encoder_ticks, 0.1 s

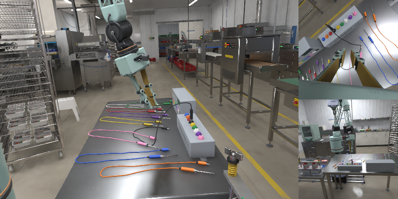R joints 53 42 127 64 -11 15, 402 -594 195, 4 -32 -95, -73 64 -25, 23. Torso joints 341. Base. Camera -520 -578 473, 96 -1 -27, -3 -100 -6
2656,2520,3490,2774,1928,2217,23,341,0,0,2048

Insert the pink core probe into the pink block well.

2577,2552,3506,2887,1796,2175,23,341,0,0,2048
